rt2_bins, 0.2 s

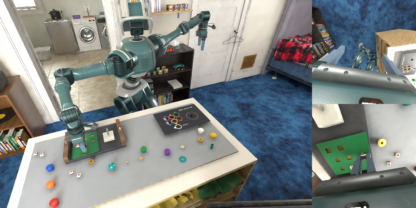R 160 -668 921, 1 0 -100, 79 -62 1, 14. L 370 347 1172, 0 0 -100, 50 -86 0, 110. Base. Camera 761 -941 1573, -43 69 -58, 85 52 -2

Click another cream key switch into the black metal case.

0 128 128 127 128 128 128 254 128 128 128 128 128 128 0 128 128 128
